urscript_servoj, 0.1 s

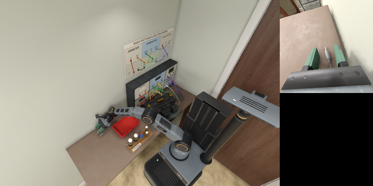R joints 61 54 63 67 54 78, 505 -511 42, 84 3 -54, 4 -100 0, 42. Torso joints 365. Base. Camera 615 190 1039, -45 -58 -68, -80 60 1
servoj([1.0648, 0.9443, 1.0933, 1.1745, 0.9490, 1.3686])
rq_move(142)
set_torso([0.365])
set_base([0.000, 0.000, 0.0000])

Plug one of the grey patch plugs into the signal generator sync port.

servoj([1.0650, 0.9463, 1.0907, 1.1742, 0.9498, 1.3705])
set_base([0.000, 0.000, -0.0002])
